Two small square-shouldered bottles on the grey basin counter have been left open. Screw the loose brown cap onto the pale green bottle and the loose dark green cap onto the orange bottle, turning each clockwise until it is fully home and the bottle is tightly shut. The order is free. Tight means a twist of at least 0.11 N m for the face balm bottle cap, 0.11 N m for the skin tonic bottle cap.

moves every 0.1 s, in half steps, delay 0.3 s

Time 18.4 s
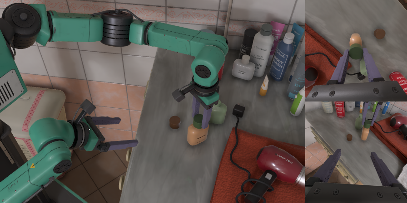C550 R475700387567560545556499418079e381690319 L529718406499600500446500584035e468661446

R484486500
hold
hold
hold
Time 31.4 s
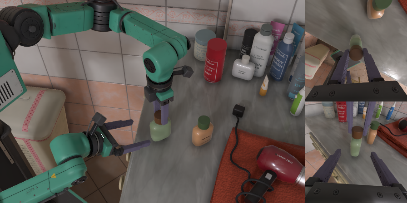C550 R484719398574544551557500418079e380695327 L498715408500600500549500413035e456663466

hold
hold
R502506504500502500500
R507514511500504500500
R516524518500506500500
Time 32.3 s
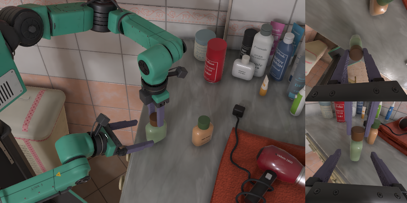C550 R487723401576542549554500416079e381696332 L496715406500600501554500416035e456663466

R527518517
R520512514500500500494
R512508507e522484505
R504504501500500500494e514490499
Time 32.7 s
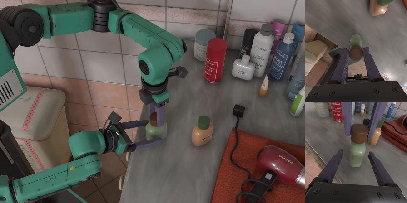C550 R495728406577542547552500415067e388693339 L496715406500600500554500416035e456663466

Re504496498
R497500500500500500494
hold
R494500501500500500494
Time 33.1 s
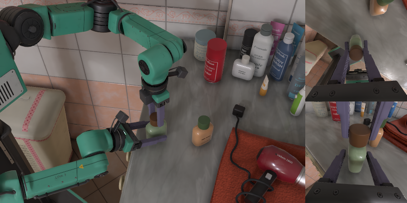C550 R498730408577543547552500415055e393690340 L496715407500600500554500416035e456663466

R496500499
R497500500501500498494
hold
R497500500498500499494
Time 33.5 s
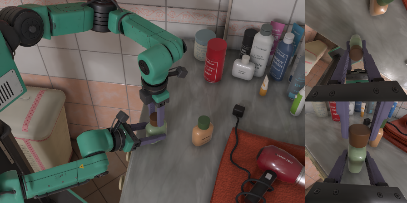C550 R498730408577543547552500415043e393690340 L496715407500600500554500416035e456663466

hold
hold
hold
L496498499500526500500
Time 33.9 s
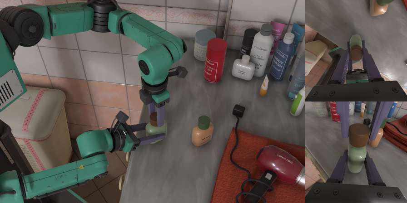C550 R498730408577542547552500415037e393690340 L496715406500600500554500416035e456663466

L497498497500554500500
L497500497500580500500
L495500496499596502500
R497500500 L494498498499604502500
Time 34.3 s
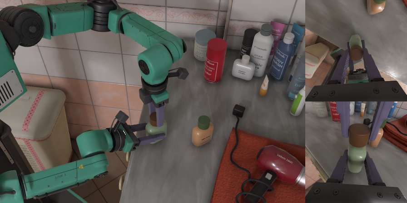C550 R498730408577542547552500415037e393690340 L496715407500600500548500412035e456663466

L494498498500606500500
L494498498500606500500
L493500499499606502500e499498502
L493500499499606502500
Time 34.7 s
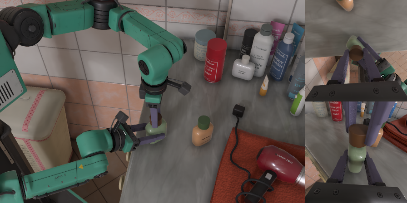C550 R498730408577542547552500415037e393690340 L496715406500600500474500404035e457661466

L493500499499604502500
L493498499502590501500
L493498499502570501500
L493498499499542502500
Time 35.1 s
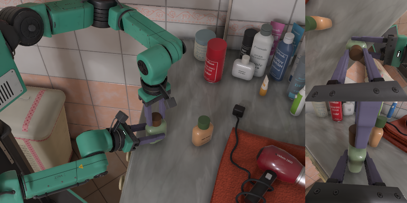C550 R498730408577542547552500415037e393690340 L495715406501600500413500450035e457660467

L493498499499518502500
hold
hold
R495498503502498501527
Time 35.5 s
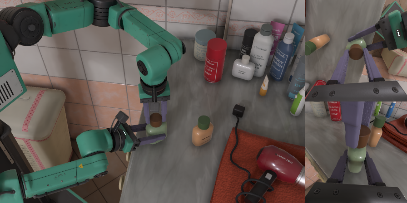C550 R499731408578542546551499414037e393690341 L495715406501600500401501488036e457658467

hold
hold
hold
R494500498 L497498500500500500500
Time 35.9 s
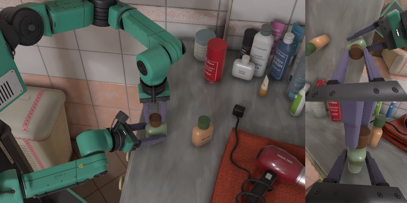C550 R498730408578542546551500414061e392690341 L495715406500600500400500490035e457658467

R485494493 L499498502500502500500
R474486487 L503498503500506500500
R459474477 L511498509500512500500
R447464467 L520498516500516500500
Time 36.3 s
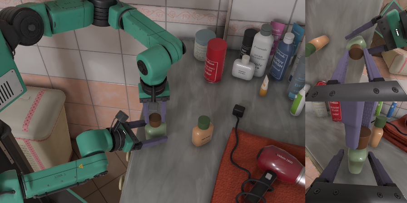C550 R498730408577542547552500415064e393690341 L495715406500600500400500491035e457658467

R439460464 L536498532500520497500
R442462466 L552498544500524497500
R455470476 L566498556501524498500
R470480483 L576498562501524498500
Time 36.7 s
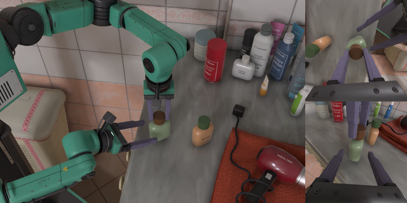C550 R491725404577542547552500414064e384696336 L498715408499600500400499499035e457658467

R483492492 L584498558501524498500
L587498545501524498500
L590500526501524498500
L590502513501524498500
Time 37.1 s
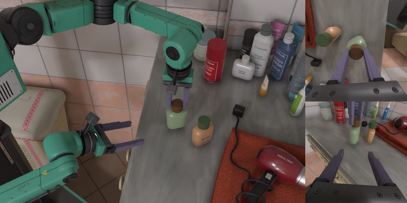C550 R481718398577542547552500414064e374698330 L514715421500600500402500518035e458657467

L582506504500522497500
L567510500500520497500
L544514500503516497500
L524514502503512497500
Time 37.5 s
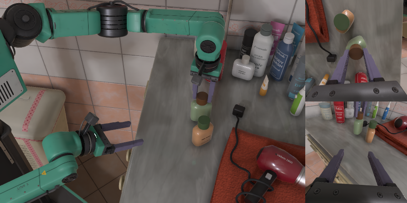C550 R481718398577542547552500414064e374699329 L533716427499600499406499535035e465660454

L512512502
L503506500
hold
hold
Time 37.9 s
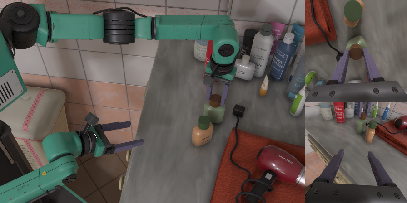C550 R481718397577542547552500414064e374699329 L542719427500600500411500545035e471656441

L496498499500502500500
hold
L497498500500500500500
hold
hold
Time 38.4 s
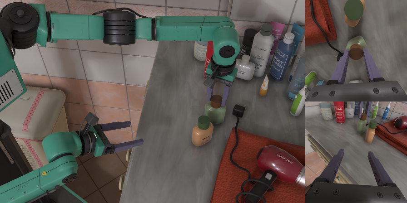C550 R481718398577542547552500415064e374699329 L543720427500600500411500545035e471656440

hold
hold
L496496499
R496498499 L494496498
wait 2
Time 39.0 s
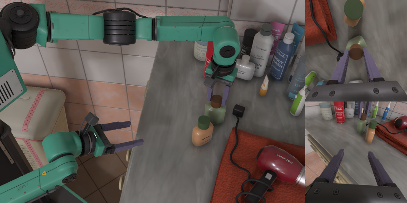C550 R481718398577542547552500415064e374699329 L543720427500600500411500546035e472656440

hold
L498500499500500500526
hold
hold
hold
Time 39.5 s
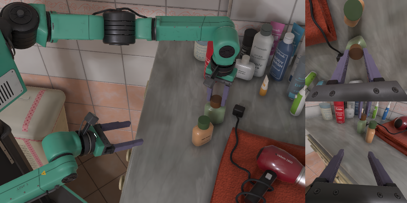C550 R481718398577542547552500415064e374699329 L542720427500600500411500546035e471656440

L494494501
L494486501
L493472499500500500509
L490454500
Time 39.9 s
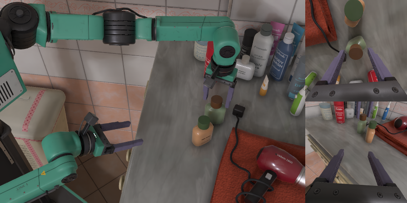C550 R480718397577542547552500415064e374699329 L543720427500600500411500546061e472656439

L489444501500500500510
L489442501
L490452500
L491464498
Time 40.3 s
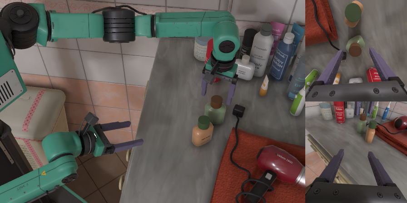C550 R481718397577542547552500415064e374699329 L542714427500600500411500546070e471655442

R498502499 L493480499
L494492501
hold
hold
